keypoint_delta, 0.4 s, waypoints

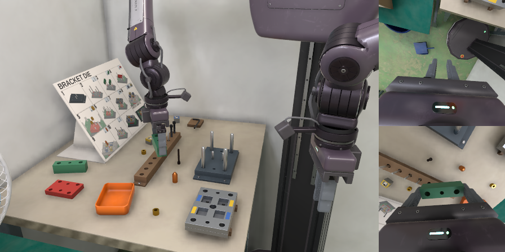R -97 429 870, 1 100 0, 27 0 -96, 100. L 246 368 496, 0 100 0, 14 0 99, 24. Camera 531, 0 39 92, 100 1 0

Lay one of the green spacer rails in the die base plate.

R588475491455501459550499538 L501500500499500500499500500
